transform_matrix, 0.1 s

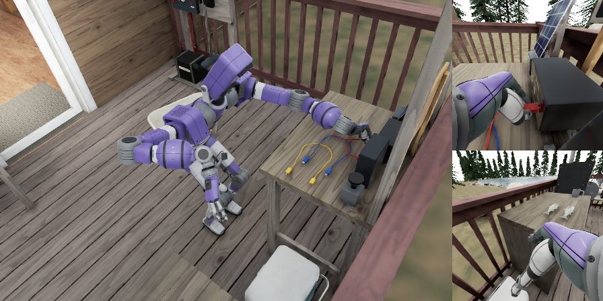R 480 -381 155, 54 20 -82, 34 -94 0, 96, tips 15 -12 123, 21 106 124, 4 106 125, -13 107 122. L 750 337 54, 55 11 -83, 20 -98 0, 3, tips 9 -35 122, 16 -61 125, 7 -45 62, -10 -43 56. Base. Camera 1031 -914 1256, -49 49 -72, 78 62 -10
right matrix: 0.768 0.343 0.541 0.480 0.282 -0.939 0.195 -0.381 0.575 0.003 -0.818 0.155; gripper: 0.096; thumb: 0.015 -0.012 0.123; index: 0.021 0.106 0.124; middle: 0.004 0.106 0.125; ring: -0.013 0.107 0.122
left matrix: 0.812 0.200 0.549 0.750 0.167 -0.980 0.110 0.337 0.560 0.002 -0.829 0.054; gripper: 0.003; thumb: 0.009 -0.035 0.122; index: 0.016 -0.061 0.125; middle: 0.007 -0.045 0.062; ring: -0.010 -0.043 0.056
base: 0.000 0.000 0.000

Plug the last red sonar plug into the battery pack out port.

right matrix: 0.768 0.343 0.540 0.481 0.282 -0.939 0.195 -0.381 0.575 0.002 -0.818 0.155
left matrix: 0.812 0.198 0.548 0.751 0.165 -0.980 0.110 0.337 0.559 0.002 -0.829 0.054; gripper: 0.004; index: 0.015 -0.062 0.125
